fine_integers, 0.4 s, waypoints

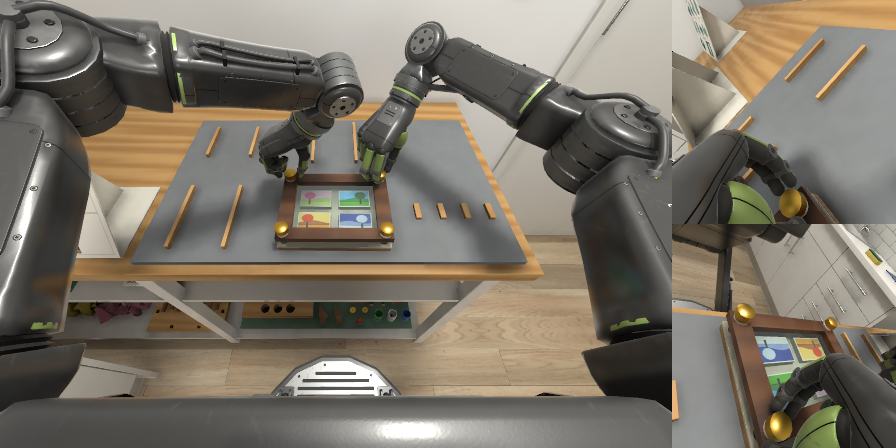R 504 -98 74, -1 0 -100, -71 70 1, 27, tips 15 26 124, 24 67 125, 6 68 125, -10 40 66, -22 39 60. L 505 96 76, 0 1 -100, -26 -97 -1, 26, tips 15 -26 125, 23 -67 126, 6 -68 125, -10 -40 66, -22 -39 59. Base. Head 0 54. Camera 97 -1 450, 59 0 -81, 0 -100 0
50408,-9831,7372,12074,-28880,-76,2661,1517,2615,12408,2371,6742,12529,617,6809,12481,-1010,3982,6615,-2162,3871,5952,50503,9602,7622,-31069,4056,77,2640,1493,-2599,12450,2331,-6728,12552,624,-6751,12545,-965,-4048,6559,-2161,-3930,5919,0,0,0,-25,9422

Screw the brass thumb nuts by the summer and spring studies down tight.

50550,-9687,7532,19109,-24778,35,573,1519,3145,12411,2374,6139,12534,619,6274,12496,-1018,3989,6619,-2075,3926,5888,50604,9638,7566,-31123,-3909,14,1814,1482,-2585,12422,2333,-5966,12555,624,-6051,12546,-966,-4051,6570,-2152,-3987,5893,-18,1,5,-1,9415
